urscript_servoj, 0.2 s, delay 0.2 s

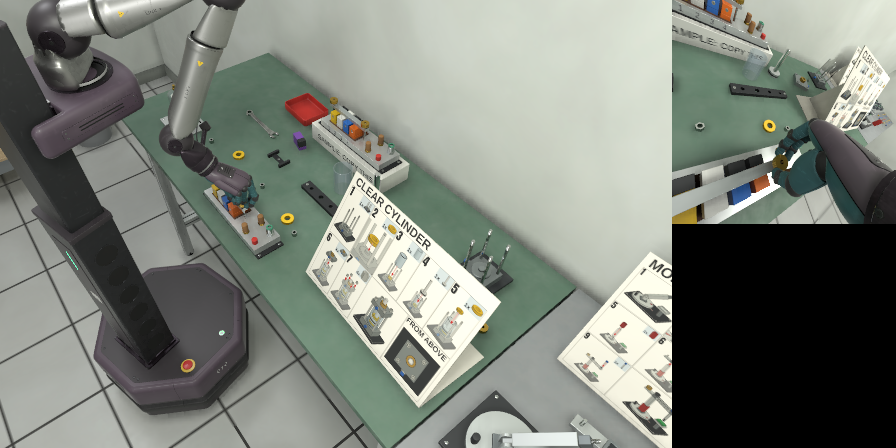R joints 48 77 -18 128 -10 -63 22, 199 -291 89, 2 -1 -100, 50 -86 2, 16, tips 16 30 124, 23 61 125, 6 62 125, -10 42 56, -22 41 51. Torso joints 906. Base. Camera -353 -1029 1009, 52 40 -75, 61 -79 0
servoj([0.8388, 1.3492, -0.3070, 2.2298, -0.1778, -1.1030, 0.3758])
rq_move(211)
set_thumb([0.016, 0.030, 0.124])
set_index([0.023, 0.061, 0.125])
set_middle([0.006, 0.062, 0.125])
set_ring([-0.010, 0.042, 0.056])
set_little([-0.022, 0.041, 0.051])
set_torso([0.906])
set_base([0.000, 0.000, 0.0000])

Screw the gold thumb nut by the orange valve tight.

servoj([0.6499, 1.2457, -0.1228, 2.1482, 0.9315, -0.6724, 0.4513])
rq_move(251)
set_thumb([0.017, 0.047, 0.119])
set_index([0.022, 0.053, 0.123])
set_middle([0.006, 0.057, 0.123])
set_ring([-0.011, 0.042, 0.056])
set_little([-0.021, 0.041, 0.051])
set_torso([0.904])
set_base([0.000, 0.000, -0.0003])
